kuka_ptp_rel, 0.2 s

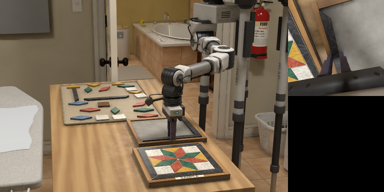R joints -77 88 90 57 92 89 33, 685 496 33, 0 0 -100, -23 -97 0, 20. Torso joints 654. Base. Camera 1436 1832 655, -41 -86 -29, -90 43 0

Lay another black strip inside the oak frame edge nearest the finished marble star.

GRIP(35.4)
